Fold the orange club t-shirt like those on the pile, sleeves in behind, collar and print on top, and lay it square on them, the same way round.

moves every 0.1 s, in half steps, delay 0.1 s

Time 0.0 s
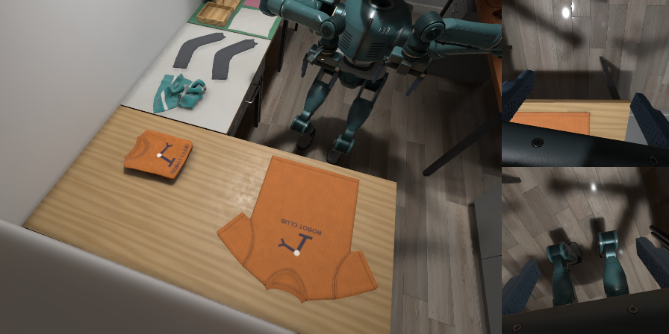C560 R569673448500600501415500552110e524628506 L628657422499600499585500448110e703614425

hold
B503500500
B509498500
B519496500
B529494500
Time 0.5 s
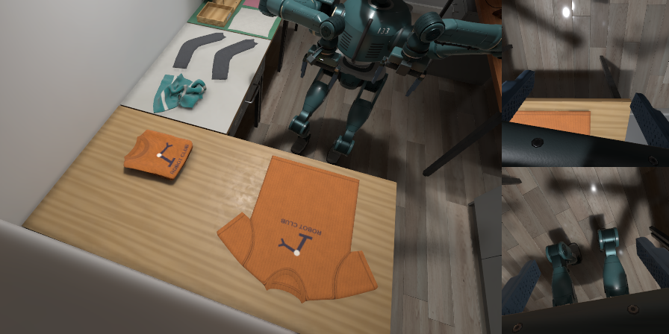C560 R568673447500600501415499552110e523628505 L626657421499600499585500448110e702614423

B538493500
B546492501
B553490501
B559489500
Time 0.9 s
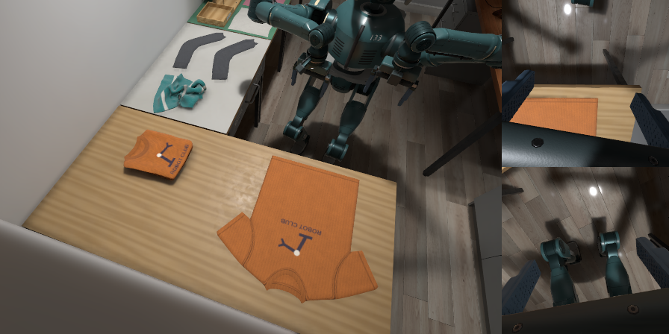C560 R558673436500600501415500552110e513628494 L617657410499600499585500448110e692614412

B564488500
B567487500
B568487501
B569487501
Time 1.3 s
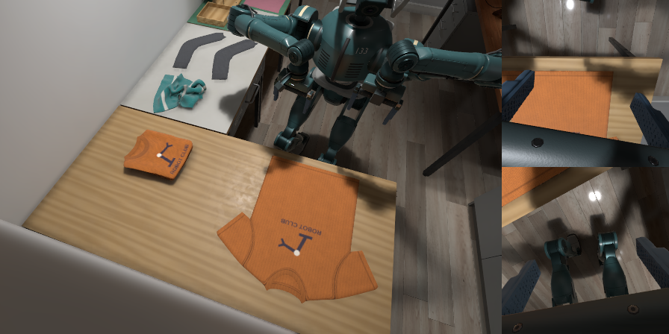C560 R540673416500600501415500552110e495628474 L599657390499600499585500448110e674614392

B568487501
B567488500
B562488500
B558489500
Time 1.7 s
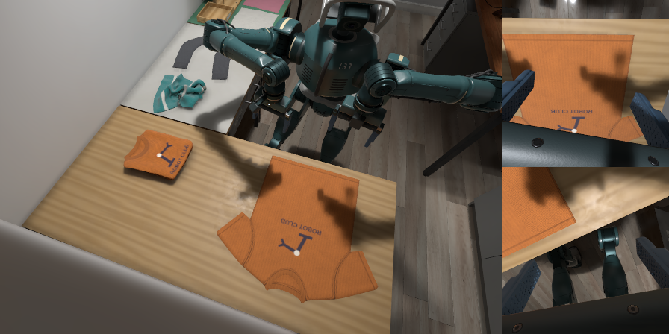C560 R520674394500600501415500552110e475628451 L579657368499600499585500448110e654614370

B552490501
B545492500
B537493500
B528495500
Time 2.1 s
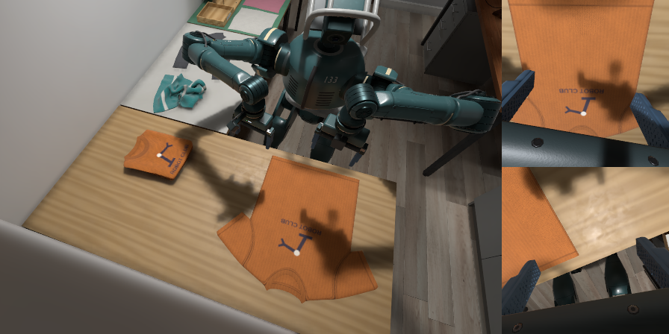C560 R504674375500600501415500552110e460628434 L562657349499600499585500448110e639614353

B519496500
B510498500
hold
hold
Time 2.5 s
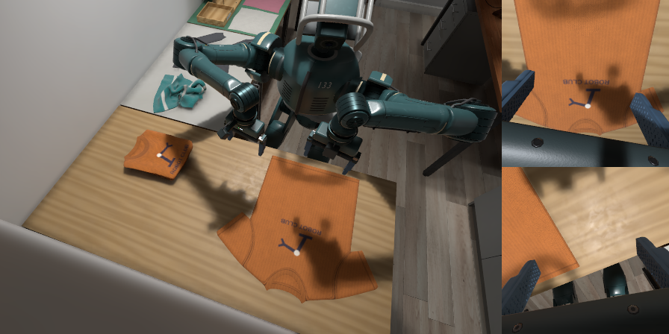C560 R499674370500600501415500552110e453628427 L557657344500600499585500448110e633614347

hold
hold
R503502500500506500500 L494504492
R509504502498512499496 L489506485497498500496
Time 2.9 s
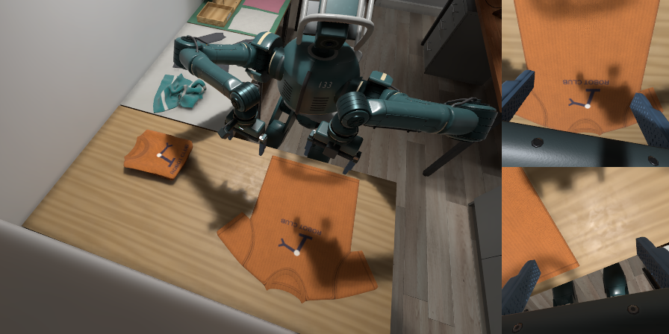C560 R499674370500600501415500552110e454628427 L558657344499600499585500448110e633614347

R512504502498516499500 L487510481
R509504502500518500497 L487510481496498502496
R512506502500518500500 L485510477495498503500
R513506503500520500497 L484510476495498503497
